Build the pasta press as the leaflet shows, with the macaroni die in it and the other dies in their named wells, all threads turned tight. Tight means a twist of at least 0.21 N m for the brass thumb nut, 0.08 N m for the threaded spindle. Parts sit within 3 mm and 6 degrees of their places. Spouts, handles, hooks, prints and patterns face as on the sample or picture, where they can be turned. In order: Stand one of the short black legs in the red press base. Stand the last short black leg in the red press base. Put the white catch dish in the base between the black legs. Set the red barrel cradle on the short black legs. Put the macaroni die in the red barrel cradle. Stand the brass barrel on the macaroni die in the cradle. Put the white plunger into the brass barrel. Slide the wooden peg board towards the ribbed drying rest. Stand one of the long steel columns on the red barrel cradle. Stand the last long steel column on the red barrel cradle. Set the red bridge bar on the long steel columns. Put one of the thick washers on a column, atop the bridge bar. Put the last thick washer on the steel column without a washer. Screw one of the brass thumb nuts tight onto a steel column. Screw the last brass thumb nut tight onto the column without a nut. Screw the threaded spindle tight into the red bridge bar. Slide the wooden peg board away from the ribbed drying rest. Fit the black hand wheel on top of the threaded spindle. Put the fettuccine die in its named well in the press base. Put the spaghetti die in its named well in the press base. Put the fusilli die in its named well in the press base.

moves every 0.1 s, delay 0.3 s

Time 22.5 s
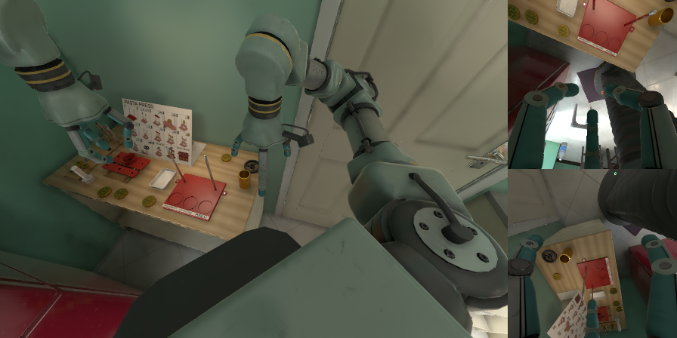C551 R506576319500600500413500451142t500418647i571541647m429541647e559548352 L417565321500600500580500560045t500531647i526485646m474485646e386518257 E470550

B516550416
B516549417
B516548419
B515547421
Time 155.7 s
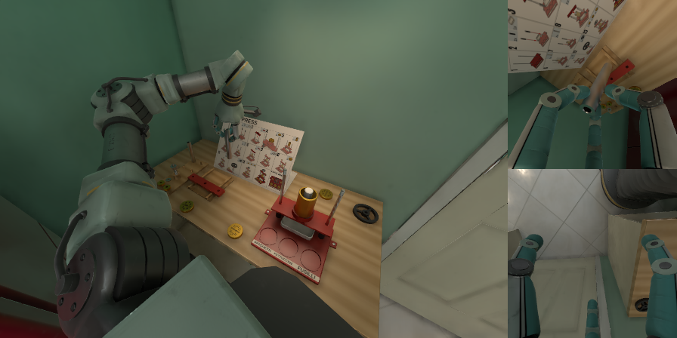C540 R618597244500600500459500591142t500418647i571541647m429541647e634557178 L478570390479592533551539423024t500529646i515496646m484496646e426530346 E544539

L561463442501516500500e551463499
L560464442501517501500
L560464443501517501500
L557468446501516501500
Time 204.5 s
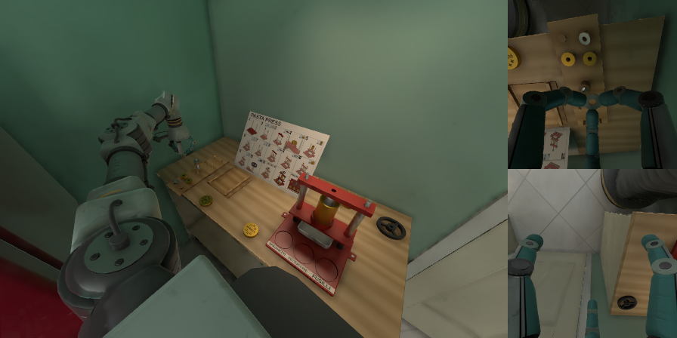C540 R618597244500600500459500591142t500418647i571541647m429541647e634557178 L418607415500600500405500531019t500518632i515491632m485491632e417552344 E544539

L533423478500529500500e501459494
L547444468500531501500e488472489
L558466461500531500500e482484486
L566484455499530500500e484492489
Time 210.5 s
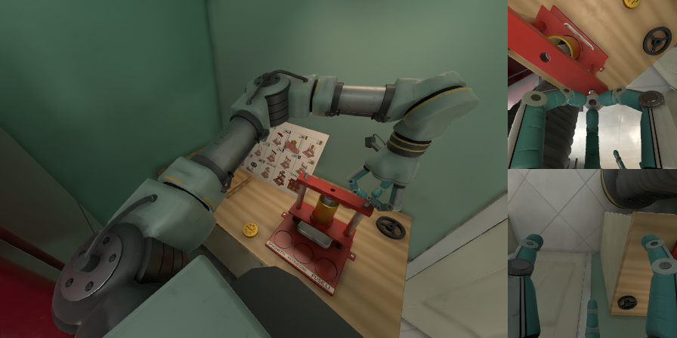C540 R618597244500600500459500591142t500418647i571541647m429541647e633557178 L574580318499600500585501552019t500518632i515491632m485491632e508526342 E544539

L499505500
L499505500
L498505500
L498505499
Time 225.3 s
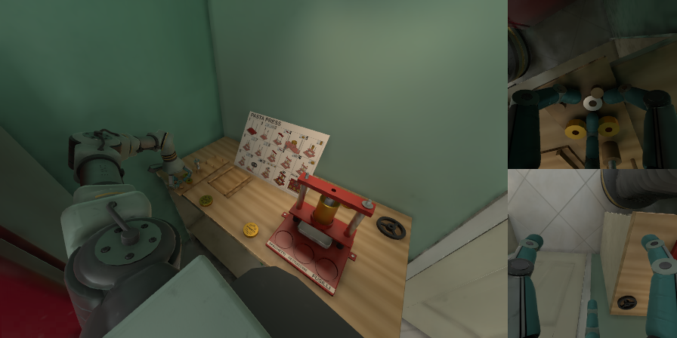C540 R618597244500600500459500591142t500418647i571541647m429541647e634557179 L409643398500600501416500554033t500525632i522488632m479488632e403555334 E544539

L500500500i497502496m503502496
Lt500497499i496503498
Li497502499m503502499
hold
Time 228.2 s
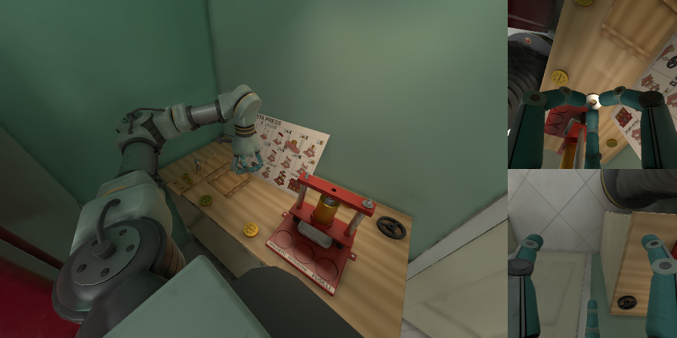C540 R618597244500600500459500591142t500418647i571541647m429541647e634556178 L497593363500600500473500596019t500518632i515491632m485492632e429548350 E544539

L574465468500517499500
L570469469500517499500
L554484475500513500500
L535502483500509500500
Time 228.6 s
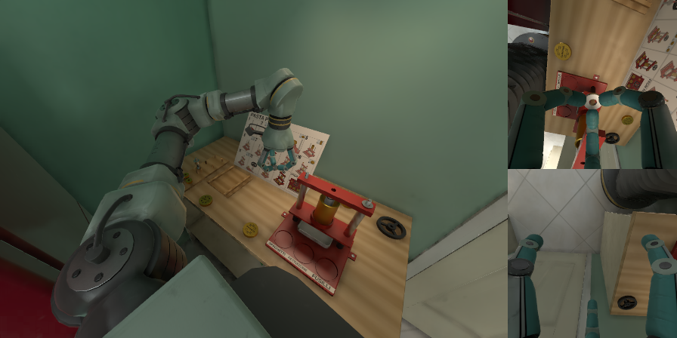C540 R618597244500600500459500591142t500418647i571541647m429541647e633556178 L521582353499600499490501600019t500518632i515491632m485492632e453542356 E544539

L517509491
hold
hold
L500500499500500499500
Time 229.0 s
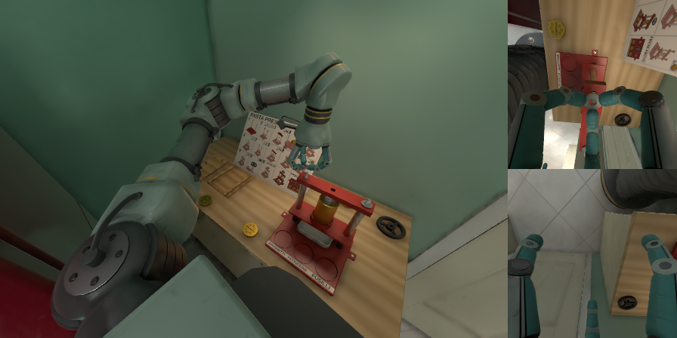C540 R618597244500600500459500591142t500418647i571541647m429541647e633556178 L539576345499600500506501600019t500518632i515491632m485492632e473536356 E544539

hold
hold
hold
hold
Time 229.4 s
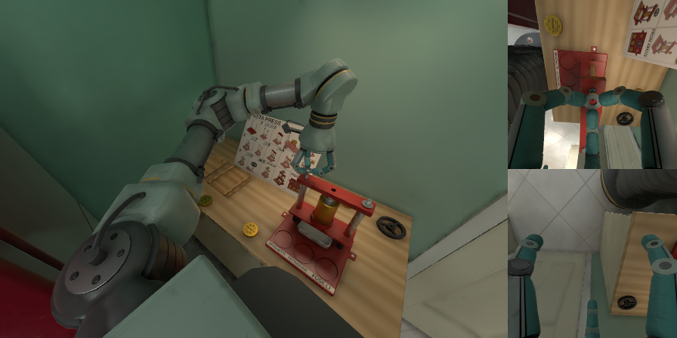C540 R618597244500600500459500591142t500418647i571541647m429541647e633556178 L542578344499600499508501600019t500518632i515491632m485492632e475538356 E544539

L498499500
L497500501
hold
hold
hold
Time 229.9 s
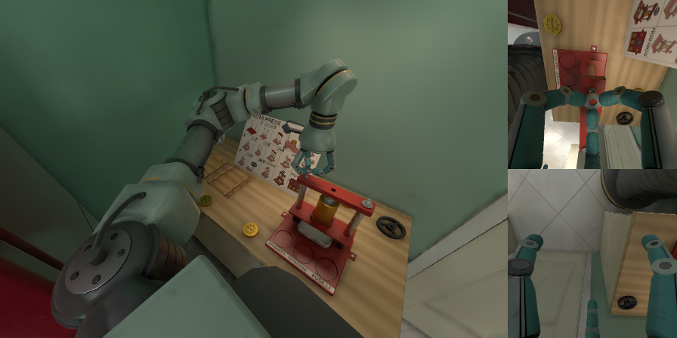C540 R618597244500600500459500591142t500418647i571541647m429541647e633556178 L542578344500600499508501600019t500518632i515491632m485492632e475538356 E544539

L499499499
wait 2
L499499499501500499500
L499499498502500498500
L499501498503500498500
L499503498
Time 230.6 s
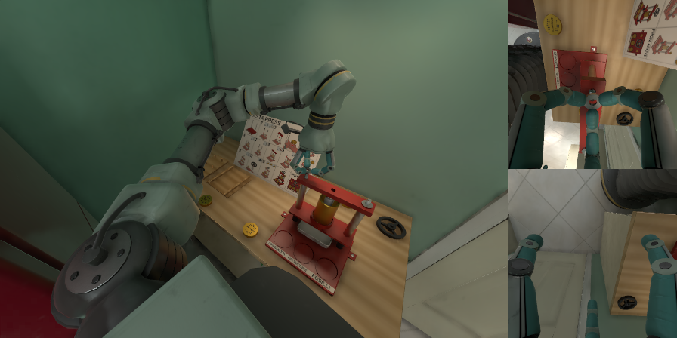C540 R618597244500600500459500591142t500418647i571541647m429541647e633556178 L541579344500600499508501600019t500518632i515491632m485492632e474538356 E544539

L499505499
L499505499
L499506499
L499506499
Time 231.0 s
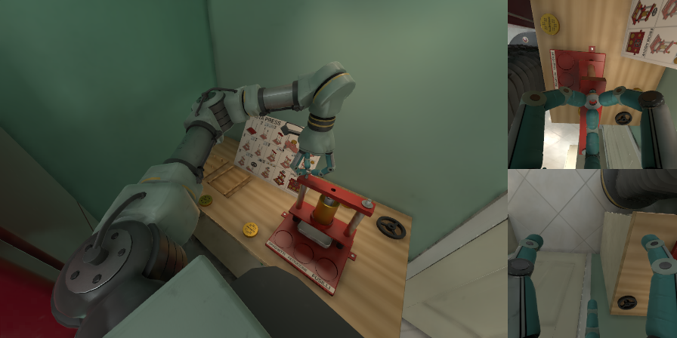C540 R618597244500600500459500591142t500418647i571541647m429541647e633556178 L541579344501600502508498600019t500518632i515491632m485492632e474539356 E544539

L499506499
L499506500
L499506500
L499506500
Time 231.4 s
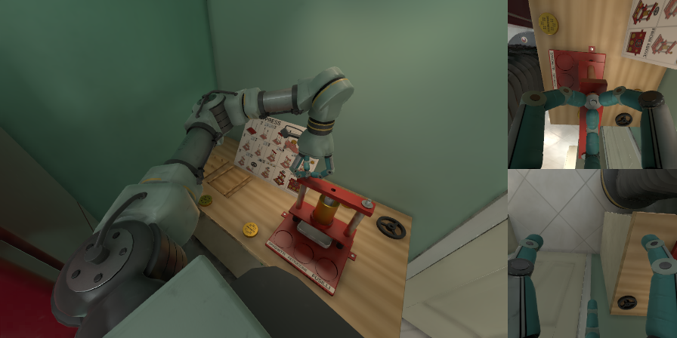C540 R618597244500600500459500591142t500418647i571541647m429541647e633556178 L541582344502600502508498600019t500518632i515491632m485492632e474540356 E544539

L499505499
hold
hold
hold
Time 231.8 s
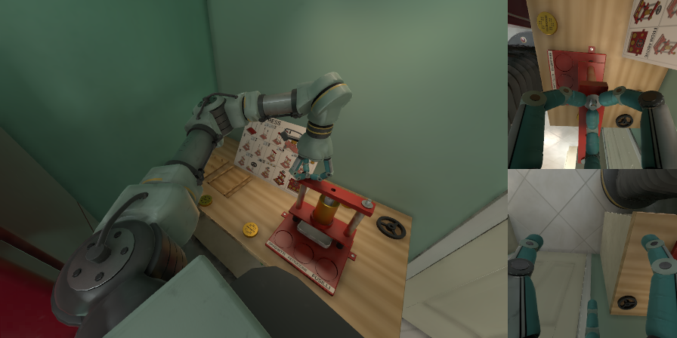C540 R618597244500600500459500591142t500418647i571541647m429541647e633556178 L542584344502600502508498600019t500518632i515491632m485492632e474542357 E544539

hold
Lt500498499i498502499m502501499
Lt500499500i499500500m501500500
Lt500502500i501499500m499499500
Lt500503500i503498500m497498500
Lt500505500i504498500m496498500
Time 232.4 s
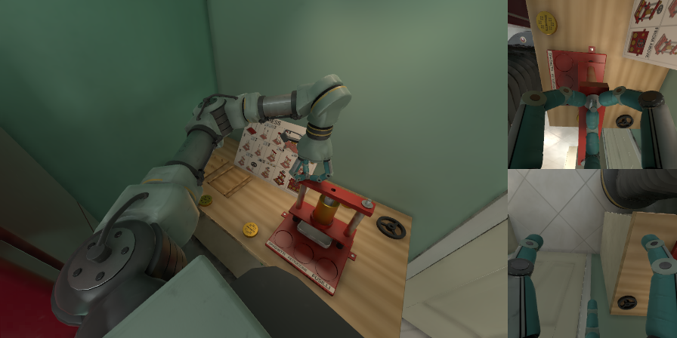C540 R618597244500600500459500591142t500418647i571541647m429541647e633556178 L542585344502600502508498600019t500518632i515491632m485492632e474542357 E544539

Lt500505500i505497500m494497500
hold
hold
hold
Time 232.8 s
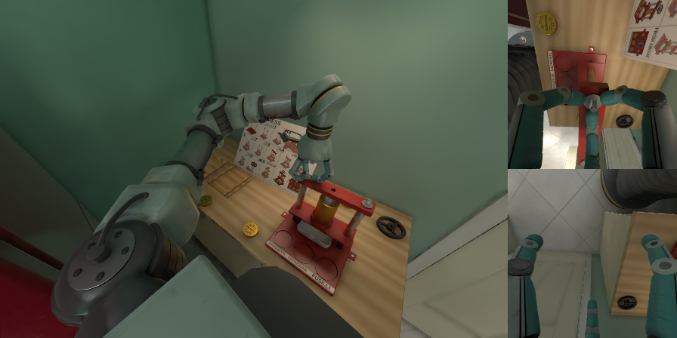C540 R618597244500600500459500591142t500418647i571541647m429541647e633556178 L542585344502600502508498600025t500521632i517490632m483490632e474542357 E544539

hold
L499494499
L498484499
L498475499
L498470499
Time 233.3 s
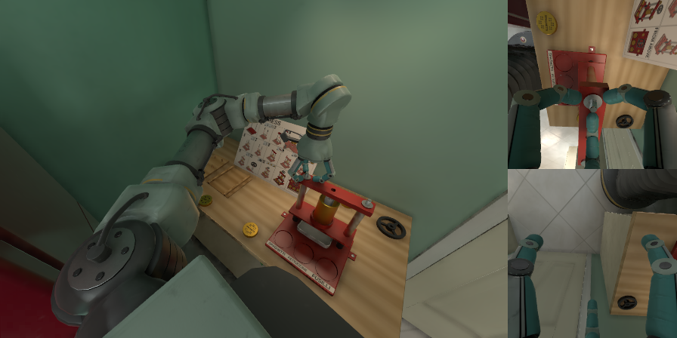C540 R618597244500600500459500591142t500418647i571541647m429541647e633556178 L542585344502600502508498600033t500525632i521488632m479488632e474542357 E544539

L499475499
L499483499
hold
hold
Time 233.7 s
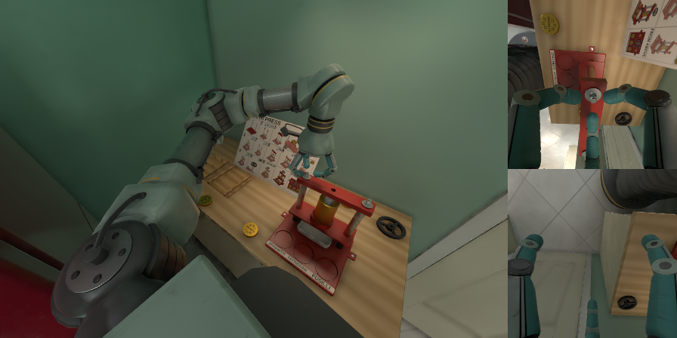C540 R618597244500600500459500591142t500418647i571541647m429541647e633556178 L541579344502600502508498600033t500525632i521488632m479488632e474538356 E544539

hold
hold
Lt500503503i503499503m498498503
Lt500514511i513493511m487492511
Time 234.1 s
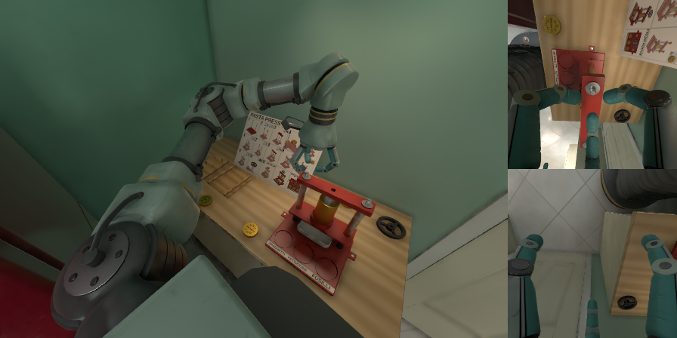C540 R618597244500600500459500591142t500418647i571541647m429541647e633556178 L541575344502600502508498600033t500525632i521488632m479488632e474535356 E544539

Lt500531515i531482516m470482516
Lt500548511i541476512m459477512
Li537479504m463479504
Lt500527499i523487498m476486498
Lt500512498
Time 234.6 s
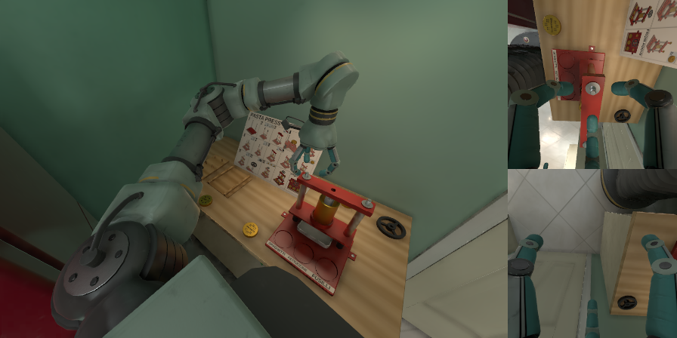C540 R618597244500600500459500591142t500418647i571541647m429541647e633556178 L541575344502600502508498600076t500546646i540477646m460477646e474535356 E544539

hold
Li502499500
hold
hold
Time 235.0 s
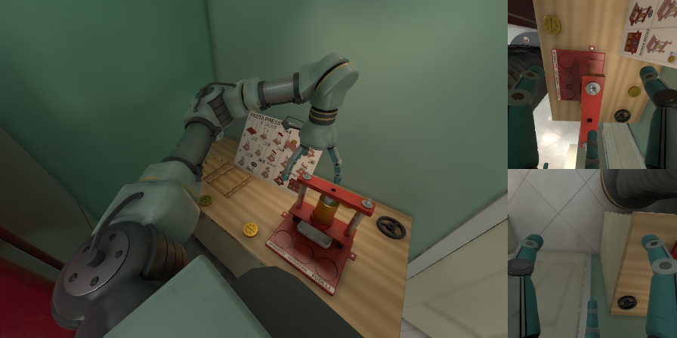C540 R618597244500600500459500591142t500418647i571541647m429541647e633556178 L541575344502600502508498600142t500581647i570460647m430459647e474535356 E544539

L485495505500496499500t500489500i491505500m508505500
L469491512500492499500t500488500i489506500m511506500
L449484522500486499500t500489500m510506500
L434481528499482500500t500493499i491505499m510506499
